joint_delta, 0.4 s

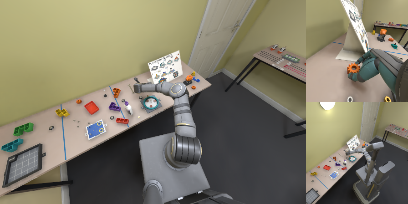R joints 22 80 60 80 51 -76 -13, 660 49 37, 64 10 -76, 16 -99 0, 18, tips 13 18 104, 12 59 105, 6 37 53. Torso joints 473. Base. Camera 10 143 716, 55 -13 -82, -23 -97 0

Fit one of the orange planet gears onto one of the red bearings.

R589384571722570392563485t501508499i501491498m500500500 B500500500
